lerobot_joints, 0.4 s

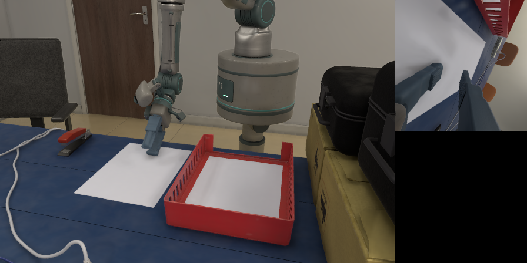R joints -20 62 114 -33 -51 93, 579 311 49, 51 64 -58, 36 45 82, 40. Torso joints 282. Camera 791 1191 479, -36 -85 -40, -92 39 0
{"j1.pos": -20.0, "j2.pos": 61.9, "j3.pos": 113.6, "j4.pos": -32.8, "j5.pos": -51.1, "j6.pos": 92.7, "grip.pos": 44, "t1.pos": 282.4}

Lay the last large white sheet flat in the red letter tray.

{"j1.pos": -14.3, "j2.pos": 61.1, "j3.pos": 122.3, "j4.pos": -36.6, "j5.pos": -57.5, "j6.pos": 87.7, "grip.pos": 45, "t1.pos": 282.3}
